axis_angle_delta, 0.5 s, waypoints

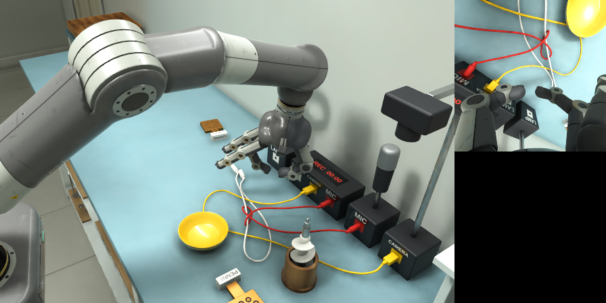R 683 108 92, -8 11 -99, -82 56 13, 17, tips 0 -21 158, 30 125 157, 0 19 160, -30 125 157. Base. Camera 317 -575 689, 28 77 -57, 94 -34 0

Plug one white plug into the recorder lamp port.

position: -3.3 10.7 -3.0; rotation: -0.08 -0.03 1.00 34.8; gripper: 1.7; thumb: 0.0 0.0 0.1; index: 0.0 0.0 0.0; middle: 0.0 -0.1 0.0; ring: 0.0 0.0 0.0
base: 0.0 0.0 0.0
